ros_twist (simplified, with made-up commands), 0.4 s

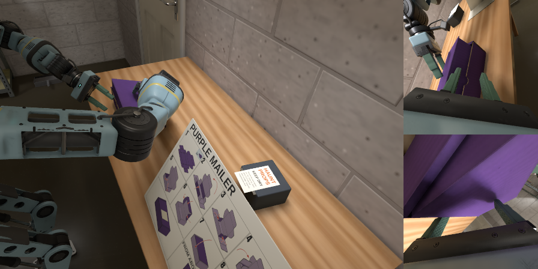R 584 24 92, 4 74 -67, -73 48 48, 103. L 435 72 93, 47 -74 -48, -61 13 -79, 44. Base. Camera 214 -766 677, 47 57 -67, 80 -60 6

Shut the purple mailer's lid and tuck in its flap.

right_twist: {linear: {x: -0.019, y: 0.004, z: -0.022}, angular: {x: -0.23, y: -0.42, z: 0.06}}
right_gripper: {position: 0.103}
left_twist: {linear: {x: -0.015, y: 0.066, z: 0.089}, angular: {x: 0.00, y: 0.00, z: 0.00}}
left_gripper: {position: 0.044}
cmd_vel: {linear: {x: 0.000, y: 0.000}, angular: {z: 0.000}}
